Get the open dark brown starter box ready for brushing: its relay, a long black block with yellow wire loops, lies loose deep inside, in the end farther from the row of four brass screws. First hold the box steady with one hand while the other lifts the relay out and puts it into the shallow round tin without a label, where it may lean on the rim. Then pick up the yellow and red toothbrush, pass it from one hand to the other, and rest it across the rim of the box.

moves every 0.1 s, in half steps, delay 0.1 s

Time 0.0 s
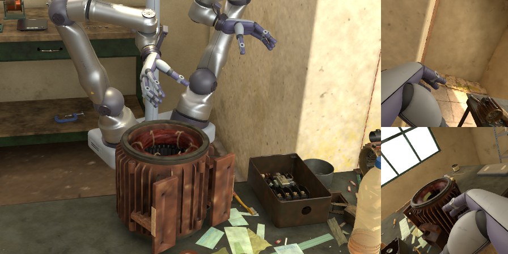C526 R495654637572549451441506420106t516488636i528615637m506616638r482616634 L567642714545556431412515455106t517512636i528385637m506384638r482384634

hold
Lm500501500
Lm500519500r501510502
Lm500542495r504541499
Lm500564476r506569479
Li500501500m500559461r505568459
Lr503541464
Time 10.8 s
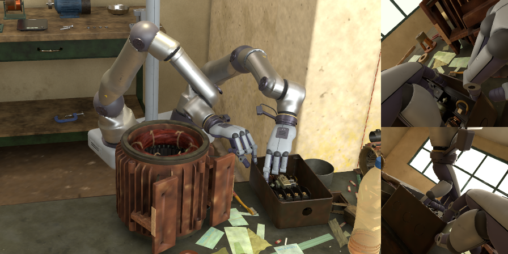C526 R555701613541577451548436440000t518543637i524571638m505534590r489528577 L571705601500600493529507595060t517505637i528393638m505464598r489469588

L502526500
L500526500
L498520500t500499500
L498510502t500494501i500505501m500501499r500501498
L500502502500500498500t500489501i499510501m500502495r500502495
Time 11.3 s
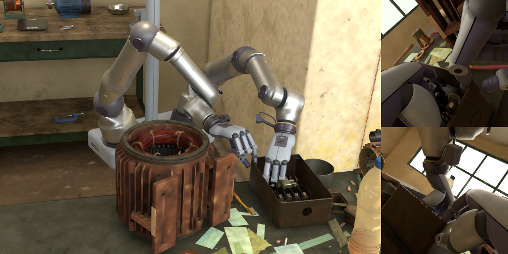C526 R555701613541577451548436440000t518543637i524571638m506534590r489528577 L571711601500600493529507595058t516503637i528394639m506464598r489469588

L500502502t500494501i499506501m500502495
L498502502502500498500t500495500i500504500m500502495r500501495
L498502502502500498500t501495500i500504500m500502495r500501495
L496502501502500498500t501495500i500505500m500502495r500501495
L498500502500498498500t501493500i500506500m500502495r500501495
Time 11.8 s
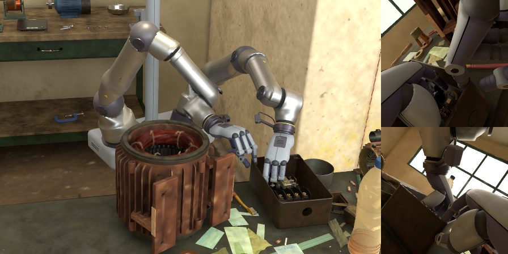C526 R555701613541577451548436440000t518543637i524571638m505534589r489528577 L570711601501600495530505595041t516493638i527404639m505467590r489472580

L498500502501498496500t501493500i500507500m500501495r500501495
L499500504t501492499i500508499m500501495r500500495
L497502503502500498500m500501496r500500496
L498502502502500498500t501493499i500506499m500500496r500500496
L498502502503500497500t500504499i500497499m500495513r500497512
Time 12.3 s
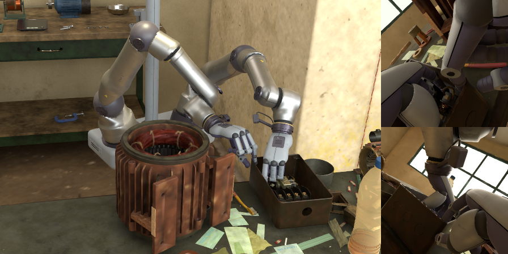C526 R555701614541577451549436440000t518543637i524571638m506534589r489528577 L570712602503600497529502596027t516484637i526414639m505469583r489472573

Ri500496499r500500501 Lt500506500m500495513
L498500502501498496500t500504500i500498500m500497510r500498512
Ri500496499m500499498 L497502503m500498506r500499508
Rt500506499i500496499m500499497r500500499 L495502503503498497500t501497500i500503500r500499504
Rt500506498i500495498m500498496r500500498 Lt502491499i500509499m500501499r500500498
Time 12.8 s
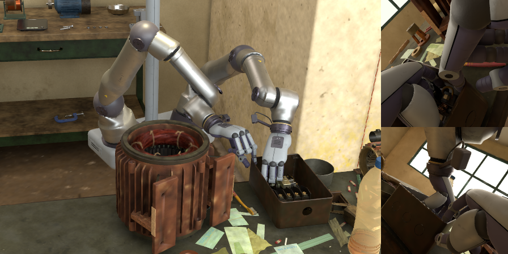C526 R554701614541577451549436440000t517543637i524570638m506534589r489528578 L570712603506600499528499596031t515486637i526412638m506464598r489470588

Rt500507498m500498496r500500497 L495504503503498497500t502485498i499515498m500502495r500502495
Rm500499495r500500496 L497504503505498497500t502484498i499515498r500502495
Rm500499495 L498504502503498497500t502485498i499513498m500502495r500501495
Rm500499495 Lt501489499i500507499m500502495r500501495
Lt500493499i500504499m500502495r500501495
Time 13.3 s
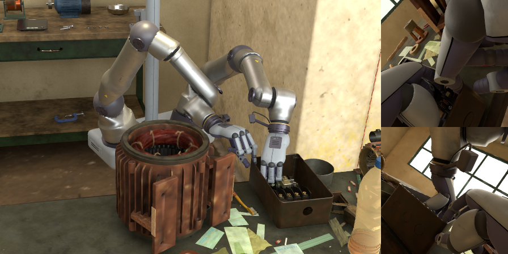C526 R554701614541577451549436440000t517543637i524570637m505533586r489528573 L569712603508600502527496596018t516478637i525422637m505467591r489471582

Lt500495500i500502500m500501495r500501495
Lt501490498i500506499m500501495r500501495
Lt501485497i499512497m500501495r500501495
Lt501484497m500501495r500501495
Li499512497m500500496r500500495
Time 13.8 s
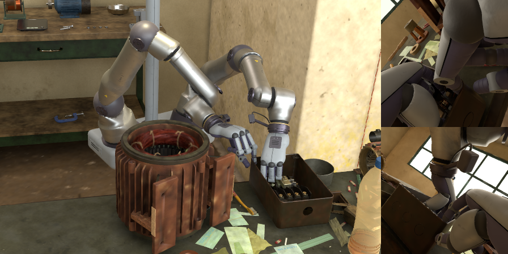C526 R555701614541577451549436440000t517543637i524570637m506533585r489528573 L569712603508600502527496596016t516478637i525422637m506469583r489472575

Lt500485497m500500497
Lm500499497
hold
L500498502502500500500
L499492504504498501500
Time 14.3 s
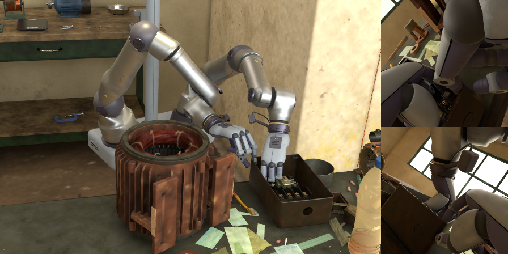C526 R555701614541577451549436440000t517544637i524570637m506533585r489528573 L569712603508600503526495596016t516477637i525422637m505468579r489472571

L499484504504498501500
L499476504504498501500
L502472502
L504472501
L506470501t500484497i499513497r500500499
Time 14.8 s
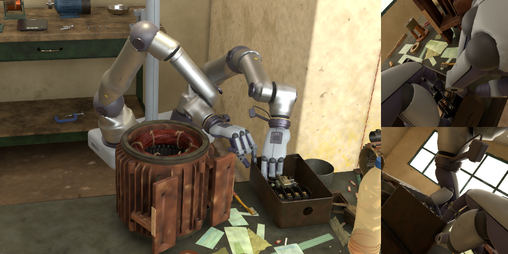C526 R555701614541577451549436440000t517544637i524570637m505533585r489528573 L570707604507600506525493597013t516475636i525424637m505468579r489472571

L507470504
L508470502
L510464500498500502500t501486497i499513497
R500500500 L509462498495500503500
Rt502506498m500499497r500500499 L511458498495500503500
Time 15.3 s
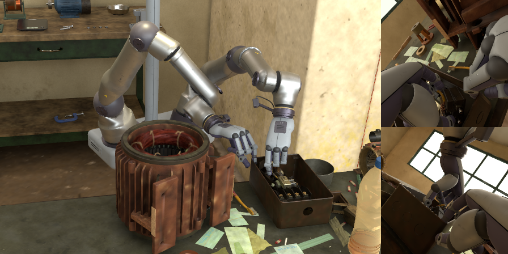C526 R555701613541577451549436440000t517544637i524570637m506533585r489528573 L572698604506600504525495597005t514470636i524429637m506468579r489472570

L509454496494500499500t502487497i499511497
L510448494491500494500t502493499i499506499
L510442494488500489500t502495499i500504499
L509450498490500490500t500508504i501492505m500496520r500497518
L502474500t499506504i500493505
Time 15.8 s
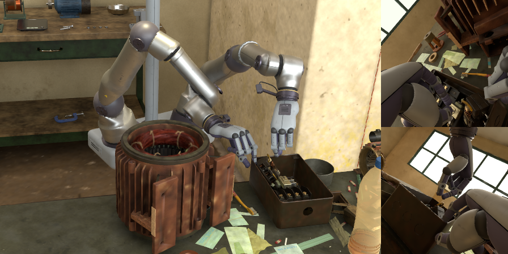C526 R555701613541577451549436440000t518544637i524570637m505533584r489528572 L575684603512599496525501597000t517458634i523439635m505467583r489472574

L502494500498500498500t499504503i500495503
L500502500t500496500i500504500
Lt500494500i500506500
Lt499494500
R500500500500500500500 Lt499495500i500505500
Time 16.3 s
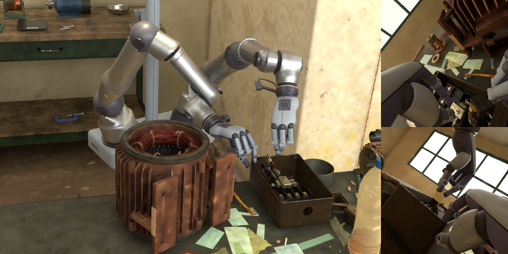C526 R555701613541577451549436440000t518544637i524570637m505533584r489528572 L575683603513599495525502597000t518460637i523439638m506463598r489469588

Lt499502500i500497500
L496502501500496500500t499508499i501490500
L491504504502492502500t499514499i502484500
L488504506502492502500t499517500i502483500
L489506504502492502500t499513500i501488500
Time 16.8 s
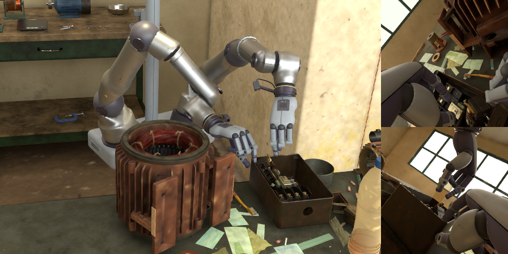C526 R555701613540577451549436440000t518544637i524570637m506533584r489528572 L573684604512599496521501598011t517472637i525425638m505464599r489469588

L489506504502490502500
L489504504502490500500
L488504506502492502500t500501500
L488506506502492502500
L489506504502490502500
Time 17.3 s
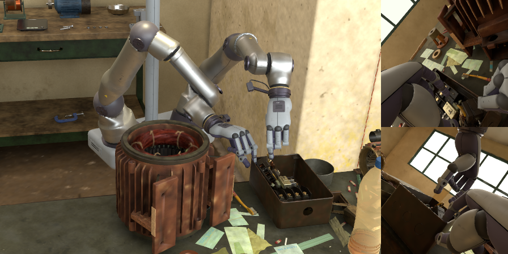C526 R555701613540577451549436440000t518544637i524570637m505533584r489528572 L570685605511599499512500599022t516479637i525419638m505464599r489469588

L489506504502490502500
L490506506502492502500
L489508504502492500500
L491518502
L498524502500498500500
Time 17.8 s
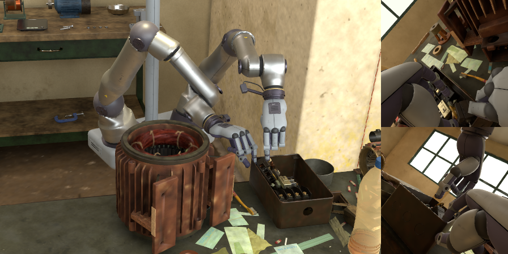C526 R555701613540577451549436440000t518544637i524570637m506533584r489528572 L567688606509600501505498600022t516479637i525419638m505464599r489469588

L502526502
L500526500
L500524500
L500520500t501496500i500504500
L500512500500498500500i500505499m500500499r500500499
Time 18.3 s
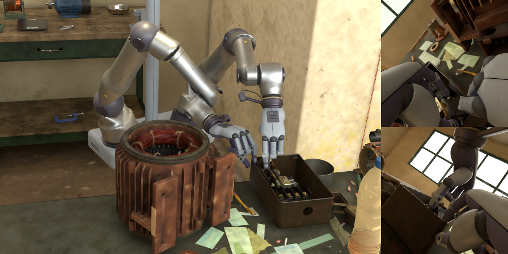C526 R555701613540577451549436440000t518544637i524570637m505533584r489528572 L567694606509600501504499600020t516478637i525420638m505464599r489469588

L500506502500496500500t501490498i499510498m500502496r500501496
L499500504500496500500t501485497i499515496m500502495r500502495
L501500504500496500500t501480495i498518495m500502495r500501495
Li499516495m500502495r500501495
Lt503482496i499517495m500502495r500501495
